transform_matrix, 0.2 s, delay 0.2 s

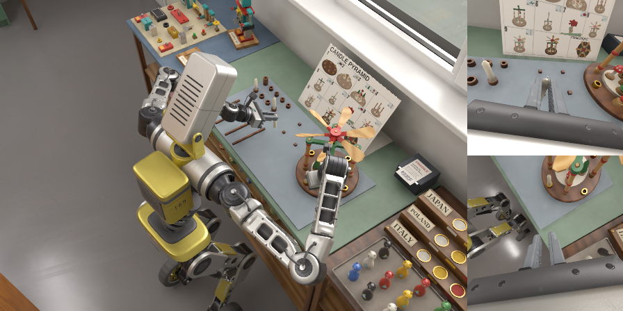R 304 -335 290, 17 30 -94, 87 -50 0, 13. L 537 96 118, 83 -37 -42, -41 -91 0, 13. Base. Camera -423 -808 1508, 39 49 -78, 75 -66 -4
right matrix: 0.469 0.866 0.171 0.304 0.813 -0.499 0.300 -0.335 0.345 -0.001 -0.939 0.290; gripper: 0.013
left matrix: 0.386 -0.408 0.827 0.537 -0.177 -0.913 -0.368 0.096 0.905 -0.004 -0.424 0.118; gripper: 0.013
base: 0.000 0.000 0.000

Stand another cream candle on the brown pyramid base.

right matrix: 0.469 0.866 0.171 0.304 0.813 -0.499 0.300 -0.335 0.346 -0.001 -0.938 0.291
left matrix: 0.343 -0.578 0.740 0.524 -0.249 -0.816 -0.522 -0.007 0.906 -0.005 -0.424 0.119; gripper: 0.008
